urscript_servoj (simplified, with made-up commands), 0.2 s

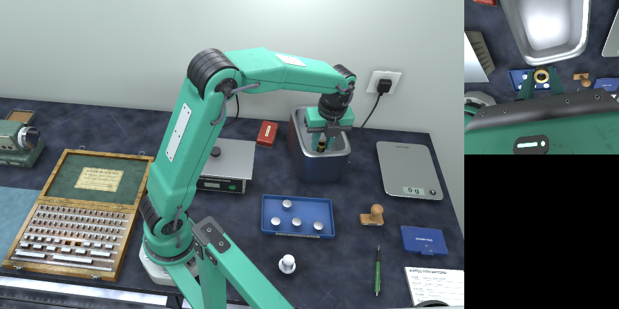R joints 8 19 98 63 -64, 451 -61 1081, 0 0 -100, 83 -56 0, 26. Camera -142 -418 1805, 40 51 -76, 78 -62 0
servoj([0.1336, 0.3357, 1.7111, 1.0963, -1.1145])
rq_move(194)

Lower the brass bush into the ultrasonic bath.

servoj([0.0176, 0.4634, 1.5044, 1.1731, -0.9988])
rq_move(255)
